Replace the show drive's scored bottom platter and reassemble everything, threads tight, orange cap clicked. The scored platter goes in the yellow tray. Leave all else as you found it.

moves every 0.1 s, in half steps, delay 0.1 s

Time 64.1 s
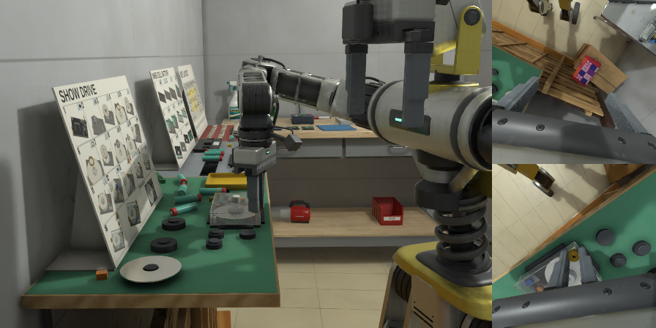C512 R502574483500600500472500404016e506512555 L536517388500600500526500404110e591485348

R500500500500384500500
R500500500500382500500
R500500500500382500500e498506499
R500500500500384500500
R500500500500392500500
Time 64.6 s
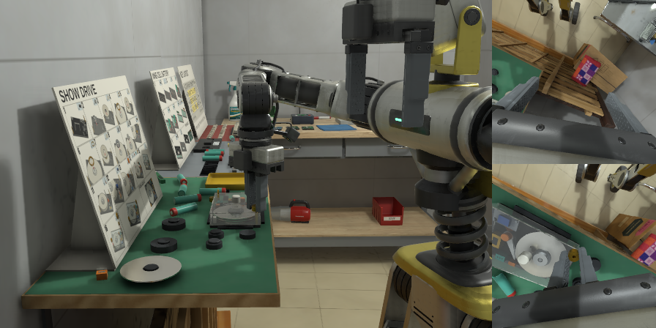C512 R502574483500600500574500432016e506514555 L536517388500600500526500404110e591485348

R500500500500432500500
Re502492501
hold
R500500500500500500500
R500500500500508500510
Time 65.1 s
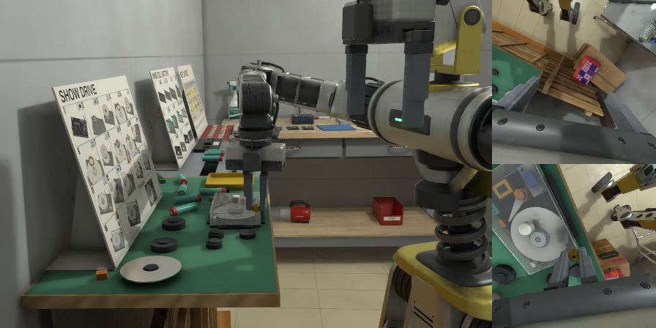C512 R502574483500600500598500478016e506514555 L536517388500600500526500404110e591485348

R500500500500546500500
R500500500500588500500
R500500500500608500500
R500500500500610500500e501492498
R500500500500610500500
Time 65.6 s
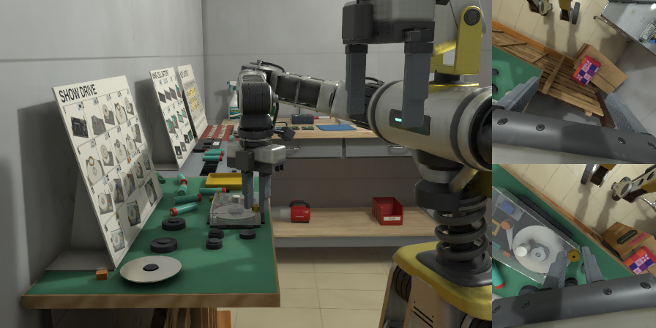C512 R502574483500600500571500429026e506514555 L536517388500600500526500404110e591485348

R500500500500610500500
R500500500500610500500e501492498
R500500500500610500500
R500500500500610500500e503488500
R500500500500610500500
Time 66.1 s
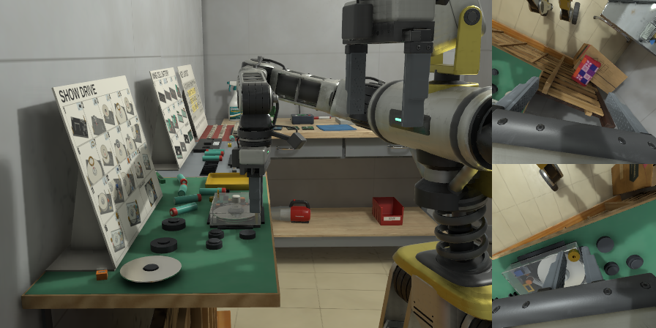C512 R502574483500600500484500401026e506512555 L536517388500600500526500404110e591485348

R500500500500610500500
R500500500500610500500e503488500
R500500500500610500500
R500498500500610500500
R500500500500610500500
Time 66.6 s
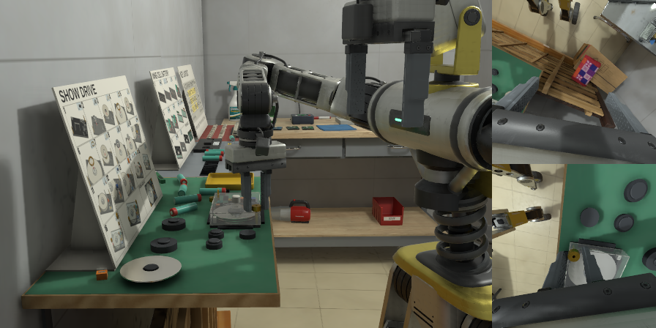C512 R502574483500600500403500475026e507509554 L536517388500600500526500404110e591485348

R500500500500612500500e503488500
R500500500500610500500
R500500500502610501500
R500500500500610500500
R500500500500594500482e502488497
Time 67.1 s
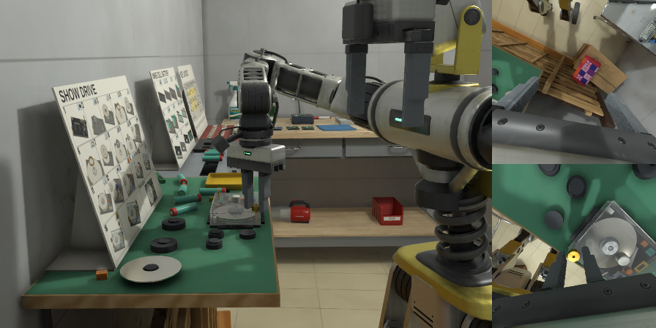C512 R502574483500600500431500572026e507507554 L536517388500600500526500404110e591485348

R500500500500518500500
R500500500500434500500
R500500500500396500500
R500500500500390500500e498506499
R500500500500390500500
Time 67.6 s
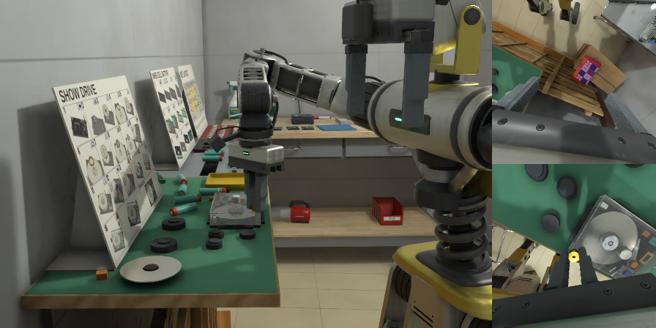C512 R502574483500600500426500568017e507508554 L536517388500600500526500404110e591485348

R500500500500390500500
R500500500500388500500
R500500500500388500500e499504502
R500500500500390500500
R500500500500390500500
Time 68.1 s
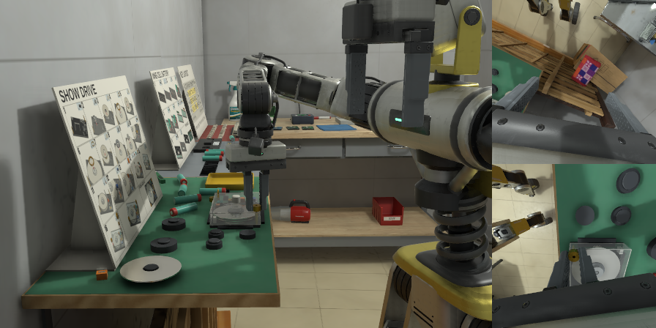C512 R502574483500600500405500469017e506510555 L536517388500600500526500404110e591485348

R500500500498390499500
R500500500498390499500e500504503
R500500500500390500500
R500500500500390500500
R500500500500390500500
